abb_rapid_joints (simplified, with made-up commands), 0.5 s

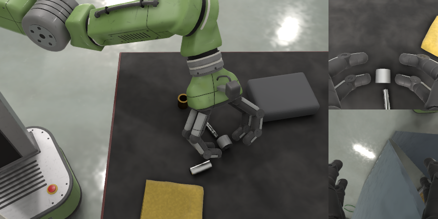R joints 46 79 33 5 112 157 -24, 499 -628 162, 0 0 -100, 0 100 0, 126, tips 18 -74 147, 18 74 147, -18 74 147, -18 -74 147. L joints 40 37 35 44 62 -99 78, 690 533 16, 70 -10 -71, -14 -99 0, 44, tips 18 30 131, 18 -30 131, -18 -27 130, -18 27 130. Torso joints 784. Camera 884 293 590, -48 27 -84, 52 86 -2
T_ROB_R: MoveAbsJ [46.0,78.8,32.5,4.8,112.1,157.2,-24.0], v10, fine, tool0;
T_ROB_R: g_MoveTo 126.1;
T_ROB_R: Set_thumb [18.4,-73.8,146.7];
T_ROB_R: Set_index [18.4,73.6,146.7];
T_ROB_R: Set_middle [-18.4,73.6,146.7];
T_ROB_R: Set_ring [-18.4,-73.6,146.7];
T_ROB_L: MoveAbsJ [39.9,36.5,34.6,44.4,62.4,-99.5,78.3], v10, fine, tool0;
T_ROB_L: g_MoveTo 44.3;
T_ROB_L: Set_thumb [18.4,30.3,130.6];
T_ROB_L: Set_index [18.4,-30.0,130.5];
T_ROB_L: Set_middle [-18.4,-27.1,129.5];
T_ROB_L: Set_ring [-18.4,27.1,129.7];
Set_torso [783.6];

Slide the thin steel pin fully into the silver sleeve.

T_ROB_R: MoveAbsJ [46.0,78.8,32.6,4.8,112.1,157.2,-24.0], v10, fine, tool0;
T_ROB_L: MoveAbsJ [40.6,35.2,38.0,45.2,64.4,-103.3,81.1], v50, fine, tool0;
T_ROB_L: g_MoveTo 42.6;
T_ROB_L: Set_thumb [18.4,30.2,130.6];
T_ROB_L: Set_index [18.4,-29.2,130.5];
T_ROB_L: Set_middle [-18.4,-29.0,130.4];
T_ROB_L: Set_ring [-18.4,29.4,130.2];
